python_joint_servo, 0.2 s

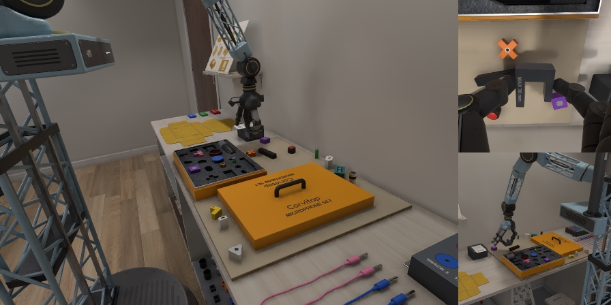R joints -38 68 -12 89 28 26 -88, 673 351 872, 0 1 -100, -10 100 1, 52, tips 0 -39 176, 30 114 166, 0 36 178, -30 111 168. Torso joints 757. Base. Camera 353 -745 1242, 17 91 -39, 97 -22 -9
arm.servo_j([-0.671, 1.185, -0.217, 1.552, 0.496, 0.453, -1.530])
arm.gripper.move(0.052)
arm.move_thumb(0.000, -0.039, 0.176)
arm.move_index(0.030, 0.114, 0.166)
arm.move_middle(0.000, 0.036, 0.178)
arm.move_ring(-0.030, 0.111, 0.168)
torso.move(0.757)
base.move(0.000, 0.000, 0.000)

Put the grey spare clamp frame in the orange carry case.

arm.servo_j([-0.761, 1.158, -0.269, 1.662, 0.672, 0.412, -1.271])
arm.gripper.move(0.037)
arm.move_thumb(0.000, -0.035, 0.175)
arm.move_middle(0.000, 0.031, 0.177)
arm.move_ring(-0.030, 0.116, 0.164)
torso.move(0.759)
